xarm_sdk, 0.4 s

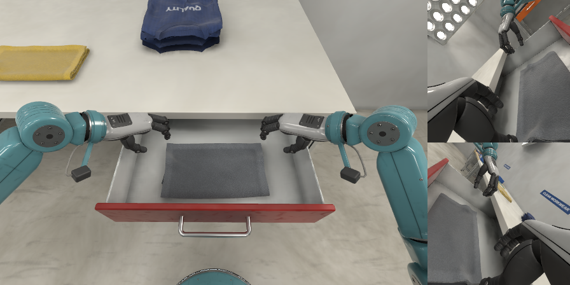R 488 -159 789, 21 19 -96, 50 82 27, 51, tips 15 14 124, 21 80 125, 4 80 125. L 489 152 789, 21 -19 -96, -49 83 -27, 51, tips 15 -14 124, 21 -80 126, 4 -80 126. Base. Head 0 56. Camera 197 0 1218, 56 0 -83, 0 -100 0
right.set_servo_cartesian([487.9, -158.8, 789.3, 164.2, 4.5, 147.7])
right.set_gripper_position(451)
right.move_thumb(14.7, 13.8, 124.4)
right.move_index(21.4, 79.7, 125.2)
right.move_middle(3.8, 79.8, 125.4)
left.set_servo_cartesian([488.6, 152.4, 789.3, -164.4, 4.4, -148.0])
left.set_gripper_position(454)
left.move_thumb(15.3, -13.8, 124.4)
left.move_index(21.3, -80.2, 125.8)
left.move_middle(3.9, -80.1, 125.5)
base.move(0.0, 0.0, 0.0)
head.move(0.1, 56.0)

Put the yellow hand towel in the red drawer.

right.set_servo_cartesian([487.8, -158.3, 834.0, 164.0, 3.8, 142.5])
right.set_gripper_position(454)
right.move_thumb(14.8, 13.6, 124.4)
right.move_index(21.3, 79.9, 125.3)
right.move_middle(3.9, 79.9, 125.3)
left.set_servo_cartesian([488.3, 152.2, 834.6, -163.7, 3.9, -142.8])
left.move_thumb(14.7, -14.3, 124.4)
left.move_index(21.2, -80.4, 125.8)
base.move(0.1, -0.1, 0.0)
